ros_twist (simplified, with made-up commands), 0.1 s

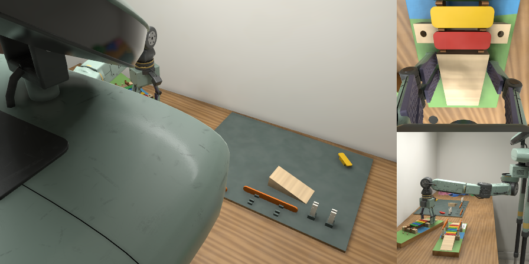R 773 364 51, 0 0 -100, 92 -38 0, 70. Base. Camera -31 -273 693, 71 38 -60, 49 -87 2

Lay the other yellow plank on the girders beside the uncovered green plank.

twist: {linear: {x: -0.001, y: 0.000, z: 0.051}, angular: {x: 0.00, y: 0.00, z: 0.00}}
gripper: {position: 0.070}
cmd_vel: {linear: {x: 0.000, y: 0.000}, angular: {z: 0.00}}
